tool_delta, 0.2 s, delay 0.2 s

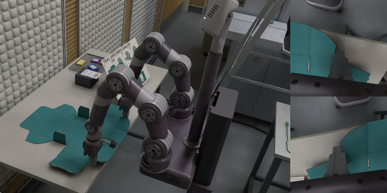R 13 1089 1403, 0 100 0, -35 0 -94, 0. L -118 1088 1050, 0 100 0, -34 0 -94, 0. Base. Camera 1125, 6 55 83, 99 -11 0

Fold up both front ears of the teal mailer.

R500553466500500500500 L500447466500500500500 B500500500
